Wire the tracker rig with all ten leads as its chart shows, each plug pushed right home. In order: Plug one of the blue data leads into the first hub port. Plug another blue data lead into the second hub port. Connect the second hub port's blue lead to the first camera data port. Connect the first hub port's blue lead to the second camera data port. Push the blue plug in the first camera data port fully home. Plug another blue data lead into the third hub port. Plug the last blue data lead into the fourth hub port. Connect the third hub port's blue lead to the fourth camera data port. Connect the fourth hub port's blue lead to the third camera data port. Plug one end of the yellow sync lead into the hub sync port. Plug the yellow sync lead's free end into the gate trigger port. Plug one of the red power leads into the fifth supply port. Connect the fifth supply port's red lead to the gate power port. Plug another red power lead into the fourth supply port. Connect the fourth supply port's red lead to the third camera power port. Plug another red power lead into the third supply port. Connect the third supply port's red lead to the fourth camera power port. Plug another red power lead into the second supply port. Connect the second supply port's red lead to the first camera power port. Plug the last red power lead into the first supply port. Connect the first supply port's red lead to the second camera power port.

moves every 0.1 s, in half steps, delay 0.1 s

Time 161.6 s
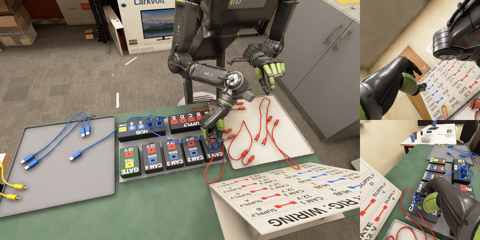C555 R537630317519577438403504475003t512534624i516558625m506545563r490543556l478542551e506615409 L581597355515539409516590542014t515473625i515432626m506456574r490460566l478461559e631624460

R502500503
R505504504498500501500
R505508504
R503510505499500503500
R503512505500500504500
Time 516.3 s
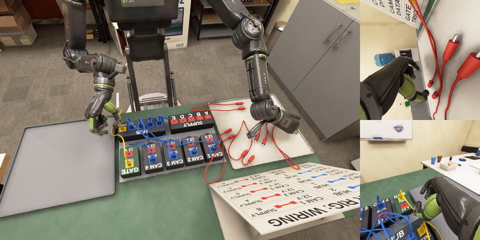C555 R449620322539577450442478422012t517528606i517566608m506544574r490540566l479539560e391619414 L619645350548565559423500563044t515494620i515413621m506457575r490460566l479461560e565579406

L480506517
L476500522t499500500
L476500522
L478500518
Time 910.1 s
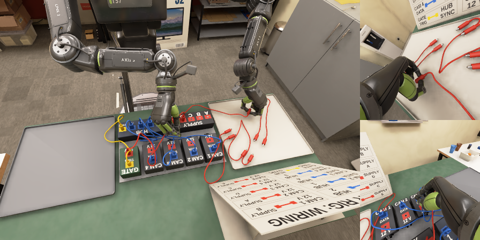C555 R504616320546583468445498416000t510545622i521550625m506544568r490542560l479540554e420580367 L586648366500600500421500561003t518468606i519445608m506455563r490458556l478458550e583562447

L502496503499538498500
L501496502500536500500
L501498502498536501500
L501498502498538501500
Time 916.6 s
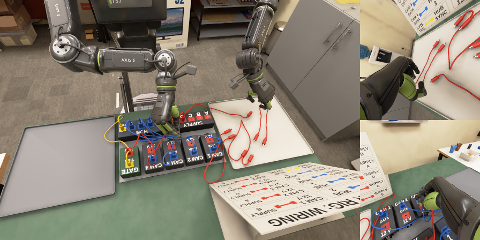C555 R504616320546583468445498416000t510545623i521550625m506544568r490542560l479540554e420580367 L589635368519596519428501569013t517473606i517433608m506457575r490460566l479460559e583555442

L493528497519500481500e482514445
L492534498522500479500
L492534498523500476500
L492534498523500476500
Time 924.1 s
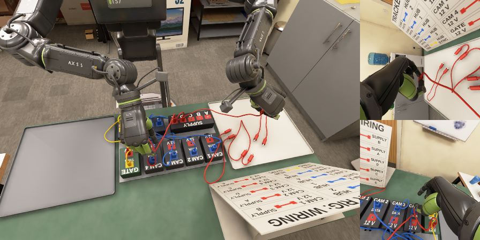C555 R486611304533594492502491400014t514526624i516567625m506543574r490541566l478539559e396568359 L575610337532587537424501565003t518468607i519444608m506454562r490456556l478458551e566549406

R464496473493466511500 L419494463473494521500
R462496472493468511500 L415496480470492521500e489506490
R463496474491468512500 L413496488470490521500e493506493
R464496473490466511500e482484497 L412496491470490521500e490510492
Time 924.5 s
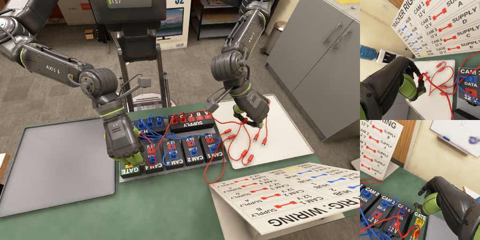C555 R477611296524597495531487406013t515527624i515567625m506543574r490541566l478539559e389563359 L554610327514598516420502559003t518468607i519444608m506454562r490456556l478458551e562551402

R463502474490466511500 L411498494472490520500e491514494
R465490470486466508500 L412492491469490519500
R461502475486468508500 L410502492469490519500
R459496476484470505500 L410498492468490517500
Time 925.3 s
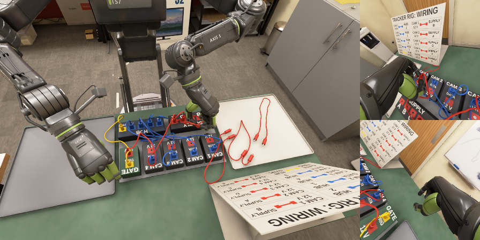C555 R460610285520596482568473431013t515527624i515567625m506543574r490541566l478539559e377562361 L517610321489596472411503546003t518468607i519444608m506454562r490456556l478458551e556559398

R440484497471488483500 L433520494472490515500t500494496i502509496
R444484497472486482500 L455534495474492511500
R453498496474488485500 L472548496476492510500
R462514495479490489500 L483560499477492509500e482544504
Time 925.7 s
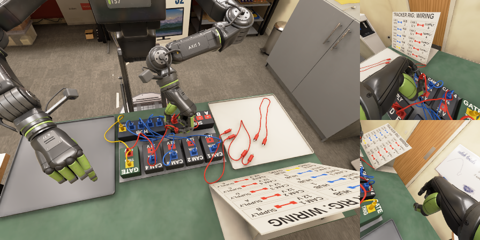C555 R447606283534587465569451446013t515527624i515567625m506543574r490541566l478539559e363567368 L501614318483586452408503539003t518467607i519445609m506454562r490456556l478458551e549567395

R474526500487494494500 L487566498477494509500e483542506
R489528502493498497500 L486560500479494508500e480554513
R499518503 L491546501483494506500e480556517
L494532501488496503500e485542514
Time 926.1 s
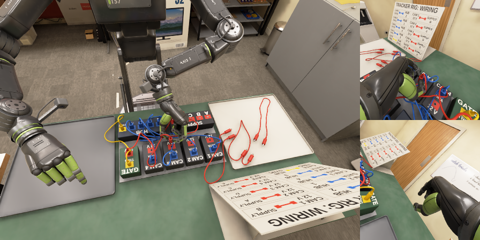C555 R441611282541580457568442455013t515527624i515567625m506543574r490541566l478539559e362580374 L497629317481575436405503532003t518467607i520445609m506454562r490456556l478458551e544581397

L498516501494498501500
hold
hold
Lt500493496i500510495
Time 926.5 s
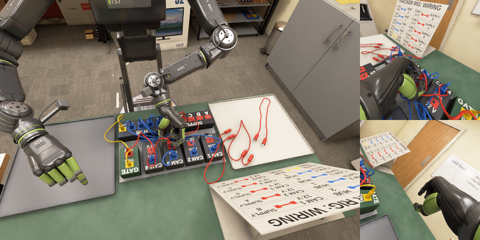C555 R442611282541580457568442455013t515527624i515567625m506543574r490541566l478539559e362580374 L496632316481572433405503531003t518467607i520445609m506454562r490456556l478458551e543583398

hold
hold
R505496504
R507496503 L503498505
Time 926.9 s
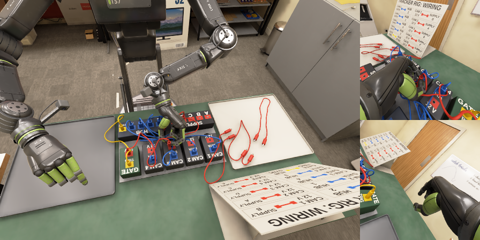C555 R442611282541580457568442455013t515527624i515567625m506543574r490541566l478539559e362580374 L496632316481572433405503531003t518467608i518445610m506454562r490456556l478458551e543583398

R505496504
hold
L501498502
hold
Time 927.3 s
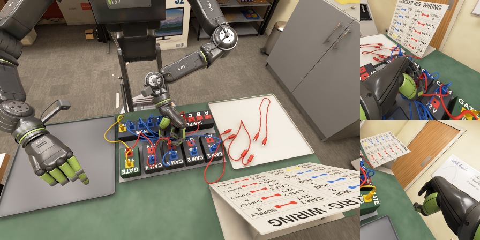C555 R442611282541580457568442455013t515527624i515567625m506543574r490541566l478539559e362579374 L497632317481572433405503531003t518467608i518445610m506454562r490456556l478458551e543583398

hold
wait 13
R515496502494498501500
R533496503488494503500
R554498504483492506500
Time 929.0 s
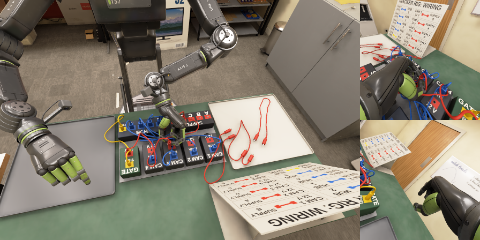C555 R445611282541579455569440459013t515527624i515567625m506543574r490541566l478539559e364581373 L497632317481572433405503531003t518467608i518445610m506454562r490456556l478458551e543583398

R570496503475490509500e544518487
R582496503470488509500e556526489
R584496502469488507500e567536494
R583498505469486507500e574540499
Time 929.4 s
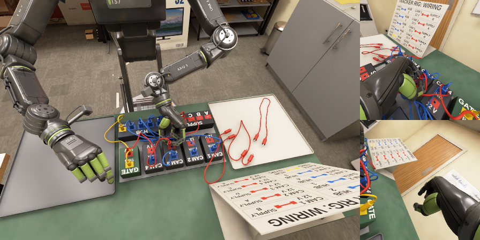C555 R460611282541572444575438476013t515527624i515567625m506543574r490541566l478539559e372584371 L497632317481572433405503531003t518467608i518445610m506454562r490456556l478458551e543583398

R581500506469486507500e579540503
R580498504469486507500e588536505
R581498502469484507500e593526506
R578498501469484507500e594514503
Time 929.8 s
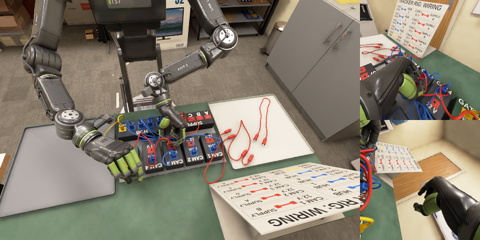C555 R480610282546558433580440501013t515527624i515567625m506543574r490541566l478539559e393594372 L497632317481572433405503531003t518467608i518445610m506454562r490456556l478458551e543583398

R572498502471486506500e586504503
R554498504479490504500
R535496504485492502500
R515496502
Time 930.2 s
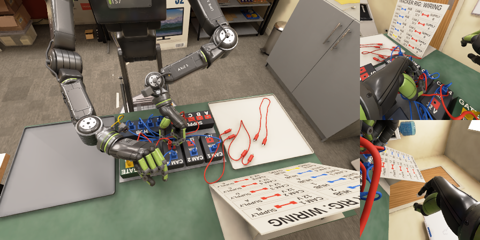C555 R493610282550548428581444518013t515527624i515567625m506543574r490541566l478539559e408594373 L497632317481572433405503531003t518467608i518445610m506454562r490456556l478458551e543583398

hold
hold
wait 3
R497496502
R494496501
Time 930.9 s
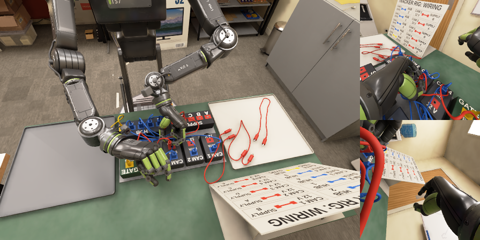C555 R494610282550548428581444519013t515527624i515567625m506543574r490541566l478539559e409594373 L497632317481572433405503531003t517467608i518445610m506454562r490456556l478458551e543583398

hold
hold
hold
L499500503497498499500
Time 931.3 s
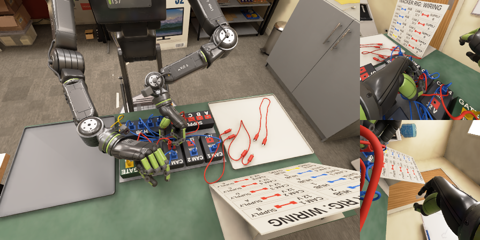C555 R493610281550548428581444519013t515527624i515567625m506543574r490541566l478539559e408594373 L497632317481572433405503531003t517467608i518445610m506454562r490456556l478458551e543583398

L500502504494496499500e494518509
L501504506491494496500
L505508509488494496500e490528514
L505508509489494497500e491530515
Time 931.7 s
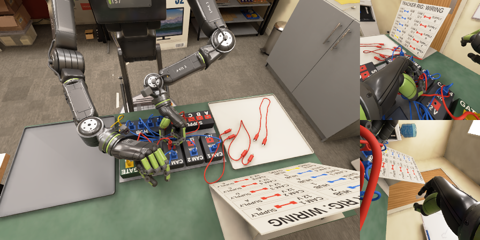C555 R493610281550548428581444519013t515527624i515567625m506543574r490541566l478539559e408594373 L497633317484569429404506527003t517467608i518445610m506454562r490456556l478458551e542586400

L505508509492494498500t501491495i503512493e491526512
L504506507493496497500t501490494i503513492e493520511
L503502505494498499500t501488493i503514491e496516509
Lt501487492i503516490e500510507
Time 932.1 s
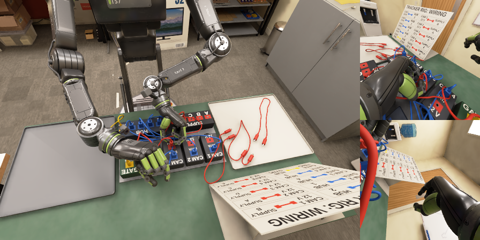C555 R493610281550548428580444519013t515527624i515567625m506543574r490541566l478539559e408594373 L499634318488565425403509523003t518467608i518445610m506454562r490456556l478458551e540592403

L502500503t502485491i504517489
hold
Li503517488
hold
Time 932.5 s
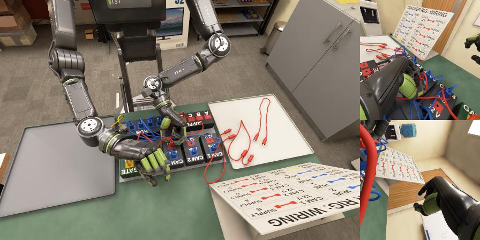C555 R493610281550548428581444519013t515527624i515567625m506543574r490541566l478539559e408594373 L499634318489565425403509523003t518468608i518445610m506454562r490456556l478458551e540592403

hold
L499500503498500501500
L499500503498492501500e483514503
L498498504497482499500e465528505
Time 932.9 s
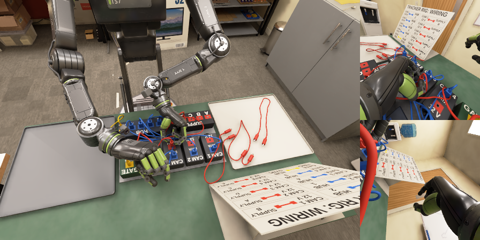C555 R493610281550548428581444519013t515527624i515567625m506543574r490541566l478539559e408594373 L499634318489565425403509522003t518468608i519445610m506454562r490456556l478458551e540592403

L498498504497478499500e457532506
L498498504497478499500e457528503
L498498504497486499500
hold
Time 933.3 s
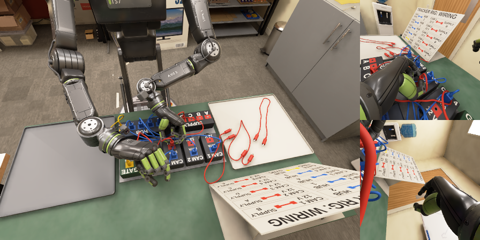C555 R493610281550548428581444519013t515527624i515567625m506543574r490541566l478539559e408594373 L499634318501565424401509507003t518468608i519445610m506454562r490456556l478458551e532598404

Lt501486492i503516490
Lt500490494i502512493
Lt500492495i502510494
hold
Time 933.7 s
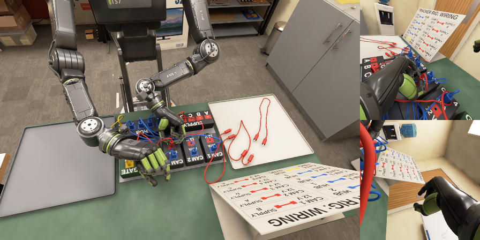C555 R493610281550548428581444519013t515527624i515567625m506543574r490541566l478539559e408594373 L499634318501565424401509506003t518467608i520445610m506454562r490456556l478458551e531599404

L497496499
hold
L498498501
hold
hold
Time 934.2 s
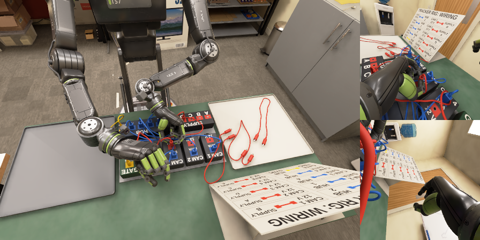C555 R493610281550548428581444519013t515527624i515567625m506543574r490541566l478539559e408594373 L499634318501565424401509506002t517467607i521445610m506454562r490456556l478458551e531599404

hold
R501502490
R504506483
R504502491
hold
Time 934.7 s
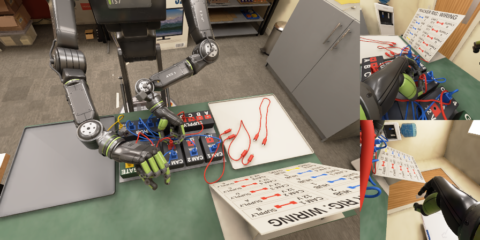C555 R493611279550548428580444519013t515527624i515567625m506543574r490541566l478539559e412592372 L499634318501565424401509506002t517467607i521445610m506454562r490456556l478458551e531599404

hold
hold
hold
R499498503 L499500503
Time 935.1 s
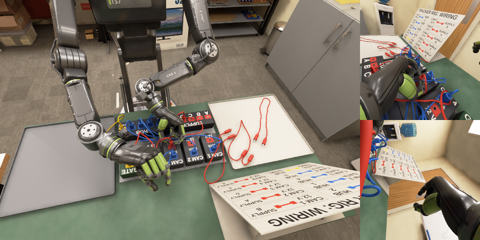C555 R493611279550548428580444519013t515527624i515567625m506543574r490541566l478539559e412591372 L499634318501565424401509506002t517467607i521445610m506454562r490456556l478458551e531599404

L498504504
L498506504
hold
L499502503
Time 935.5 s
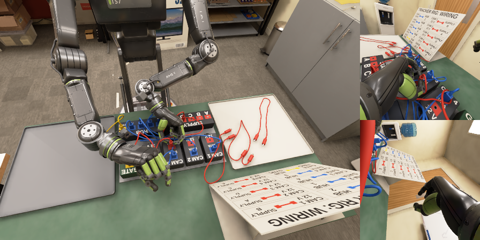C555 R493611279550548428581444519013t515527624i515567625m506543574r490541566l478539559e412591372 L499635318501565424401509506002t517467607i521445610m506454562r490456556l478458551e531599404

Lt501492495i500511493
L499500503499498498500t501490494i500512492
Lt501489493i501514491
Lt501487492i503515490
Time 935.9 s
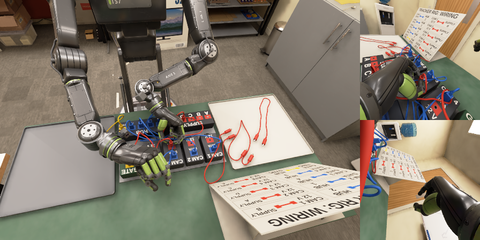C555 R493611279550548428581444519013t515527624i515567625m506543574r490541566l478539559e412591372 L498635318502565424401510506003t517467608i518445610m506454562r490456556l478458551e530599404

Lt502484490i504518488m500501501
L502504503t503478486i505523483
L504506502t503478485i505523482
Lt503477485
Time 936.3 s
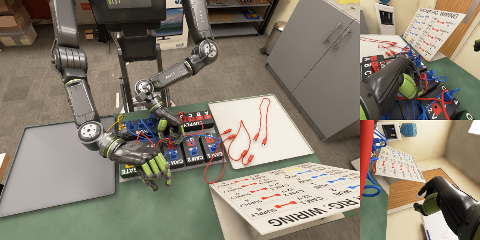C555 R493611279550548428581444519013t515527624i515567625m506543574r490541566l478539559e412591372 L499636318502565424401510506002t517467608i519445610m506455563r490456556l478458551e530599404

L504504502
hold
hold
L504508502500494500500t504473481i507526477
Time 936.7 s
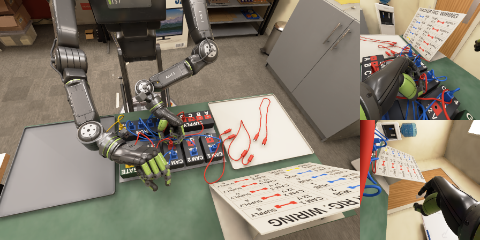C555 R493611279550548428581444519013t515527624i515567625m506543574r490541566l478539559e412591372 L499636318502565424401510506002t518467608i519445610m506455563r490456556l478458551e530599404

L502512503500490500500t504472480i507527476
L501510502499492498500t503472479
Li507527476
Lt503472479
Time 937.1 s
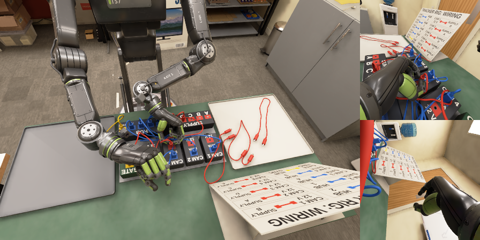C555 R493611279550548428581444519013t515527624i515567625m506543574r490541566l478539559e412591371 L499636318505565424400510501002t518467608i518445610m506455563r490456556l478458551e528600404

hold
L504508502
L504510502
L505512504
L505514504
L505516504
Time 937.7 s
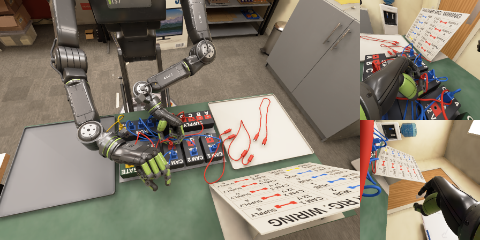C555 R493611279550548428580444519013t515527624i515567625m506543574r490541566l478539559e413591371 L499636319505565424400510502001t519467608i519445610m506455563r490456556l478458551e528600404

L505516504
hold
hold
L504510502t501474481i506525478r500501500
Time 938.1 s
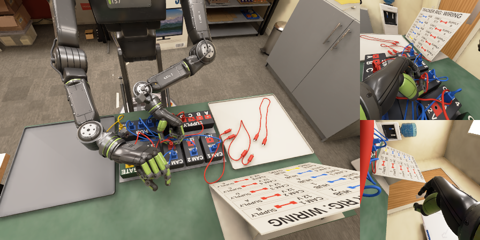C555 R493611279550548428580444519013t515527624i515567625m506543574r490541566l478539559e413591371 L499637319505565424400510502001t520467608i519445610m506455563r490457556l478458551e528600404

L504508502t500484490i503513489m500501504r500502503l501501503
L501502502t498498496i500496496m500500506r500503507l501502507
L500500500498500501500t498504499i499490498m500502508r500502508l500502505
L502496499498502501500t498505500i499490499m500500503r500501506
L502496499503502501500t499506501m500500502r500500504l500500502
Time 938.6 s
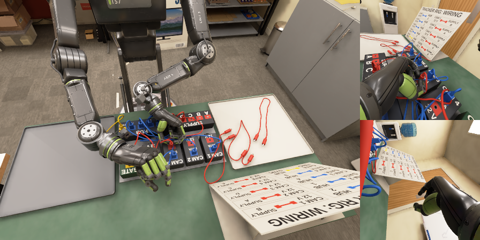C555 R493611279550548428581444519013t515527624i515567625m506543574r490541566l478539559e413591371 L499637318504565424400509502005t518468606i518439607m506457570r490460563l478461557e528600404

L501496497507504503500t499504500i500498500m500499504
L500498496509508506500
L500498496511510507500l501500501
L499498494512510509500
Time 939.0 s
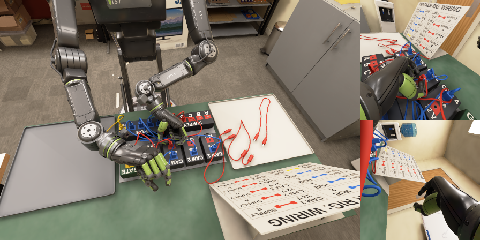C555 R493611279550548428581444519013t515527624i515567625m506543574r490541566l478539559e412591372 L498637318498570428400505507012t517473606i518435608m506456574r490460566l478461558e530599404

L498498497509508506500t499500500
L499498498505506504500l500500501
L500498500504502502500t500499500
hold
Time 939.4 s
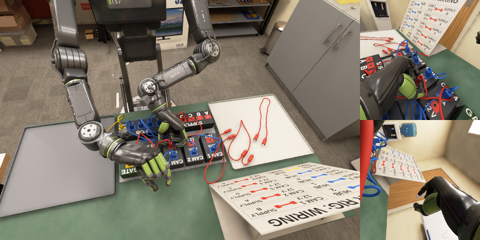C555 R494611279550548428581444519013t515527624i515567625m506543574r490541566l478539559e412591372 L498637317492574433401500512012t517472606i518435608m507456574r490460566l479461559e532598404

Lt500499500
hold
hold
L500494507
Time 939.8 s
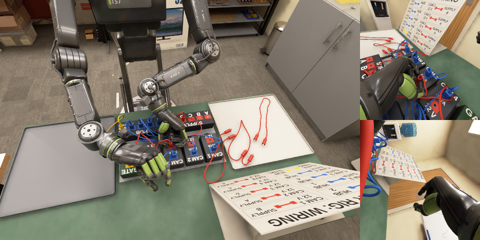C555 R493611279550548428581444519013t515527624i515567625m506543574r490541566l478539559e412591372 L498637317492574433401500512010t517471606i518435608m506456574r490460566l479461560e532598404

L501490513
L502480522
L503468528t501500500e521492503
L503448524e522484498
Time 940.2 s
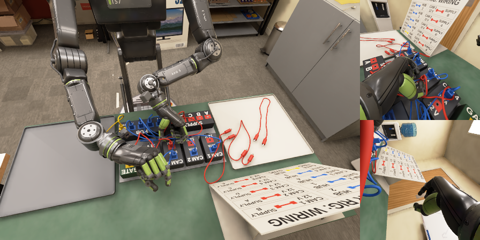C555 R493611279550548428581444519013t515527624i515567625m506543574r490541566l478539559e412591372 L498634320492574433401500512010t517471606i518435608m506456574r490460566l479461560e534598405

L502432518e516480492
L500424512e513478487
L501422509e509476485
L500438507e506480487
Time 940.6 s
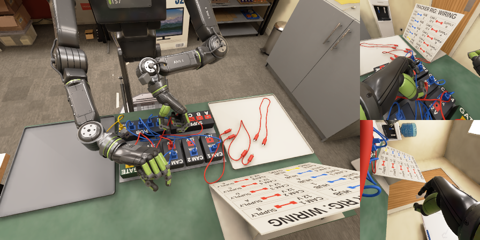C555 R494611279550548428580444519013t515527624i515567625m506543574r490541566l478539559e412591372 L499620323492574433401500512010t518471606i518435608m506456574r490460566l479461560e538594404

L499458506
L499478503
hold
hold
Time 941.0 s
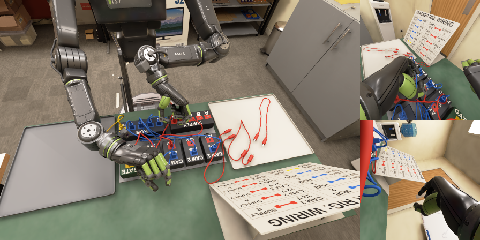C555 R494611279550548428581444519013t515527624i515567625m506543574r490541566l478539559e412591372 L499612324492574433401500512010t518471606i518435608m506456574r490460566l479461560e539591402

hold
Lt500500501i499499502
Lt500507509i497491511
Lt501521517i497476517
Lt500532516i498467513
L499498503t498533508i500473505
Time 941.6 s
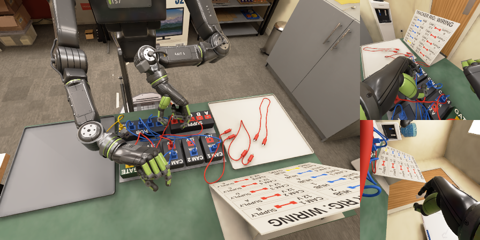C555 R494611279550548428581444519013t515527624i515567625m506543574r490541566l478539559e412591372 L499612324492574433401500512032t519484620i514418623m506456574r490460566l479461560e539591402

Li501483499
Lt498510498
hold
hold
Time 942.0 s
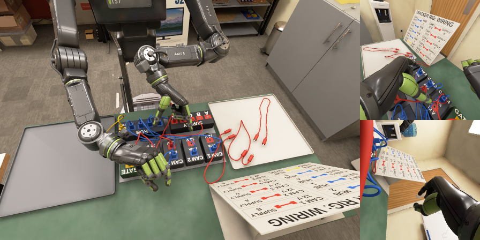C555 R494611279550548428581444519013t515527624i515567625m506543574r490541566l478539559e412591372 L499612324492574433401500512071t516511623i515395624m506456574r490460566l479461560e539591402

L499498498504502502500t499491501i500511502
L500498496510504505500t499490502
L501500490517506508500t499491501
L500502486523508511500t500494500i500505500
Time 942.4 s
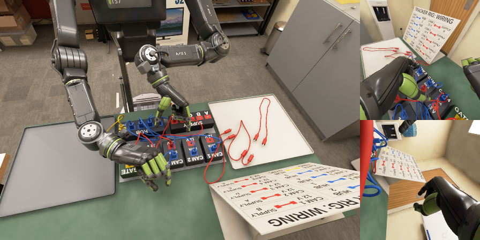C555 R493611279550548428581444519013t515527624i515567625m506543574r490541566l478539559e412591372 L499613323488577438401496514058t515504624i515404626m506456574r490460566l479461560e539591401

L500500481526510515500t500496500i500504500
L502500480527510516500t500495500i500504500
L503502482528508518500t500494500i500504500
L501502483528506518500i500504500e492476479
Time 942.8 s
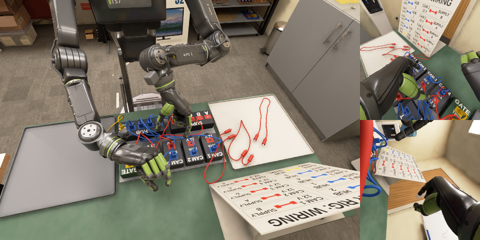C555 R494611279550548428581444519013t515527624i515567625m506543574r490541566l478539559e412591372 L499614320475586455403482519050t515498624i515409626m506456574r490460566l479461560e538588399

L500502481528506518500t500495500i500504500
L500502481528506518500t500495500i500504500
L499502484526504519500t500495500i500504500
L500502486523502519500t500496500i500504500e484472477
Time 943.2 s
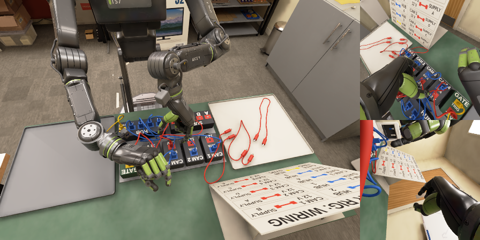C555 R494611279550548428581444519013t515527624i515567625m506543574r490541566l478539559e412591372 L498615315459588477409462517040t515490624i515415626m506456574r490460566l479461560e535583394

L501502490518502514500t500496500i500505500e490470480
L500498493512502509500t500496500i500505500e493474485
Li500505500
Lt500497500i500505500
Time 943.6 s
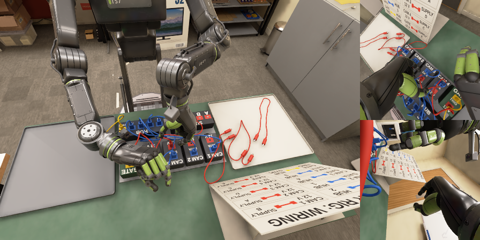C555 R494611279550548428581444519013t515527624i515567625m506543574r490541566l478539559e412591372 L498616314452587487412454513033t515486624i515420626m506456574r490460566l479461560e534578391

Lt500497500i500505500
Lt500496500i500505500
Lt500496500i500505500
Lt500496500i499505500
